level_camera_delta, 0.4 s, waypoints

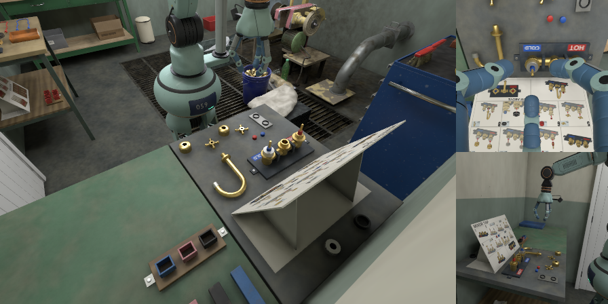R 68 284 607, 0 100 -1, 100 0 7, 43, tips 0 -30 146, 25 15 147, -26 15 146. Base. Camera 600, 0 72 69, 100 0 0

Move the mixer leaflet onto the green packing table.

R501500501500500500501t500500500i500500500m500500500 B535500499
